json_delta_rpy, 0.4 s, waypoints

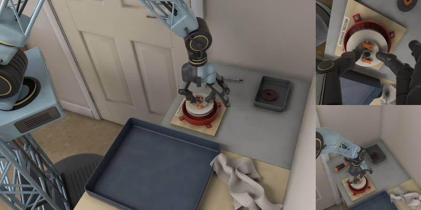R 636 -224 92, 0 0 -100, 87 -49 0, 33, tips 0 -29 176, 30 94 176, 0 27 179, -30 95 176. Base. Camera 276 -908 936, 19 65 -74, 90 -42 -14

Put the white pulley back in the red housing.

{"arm": {"position": {"x": 0.3, "y": 0.0, "z": -16.5}, "rotation": {"roll": 0.0, "pitch": -0.3, "yaw": -0.6}, "grip": 0.12, "thumb": {"thumb_x": 0.0, "thumb_y": 10.4, "thumb_z": -2.9}, "index": {"index_x": 0.0, "index_y": 0.1, "index_z": -0.1}, "middle": {"middle_x": 0.0, "middle_y": -16.3, "middle_z": -5.1}, "ring": {"ring_x": 0.0, "ring_y": 0.2, "ring_z": -0.3}}, "base": {"forward": 0.2, "left": 0.0, "turn_left": 0.0}}
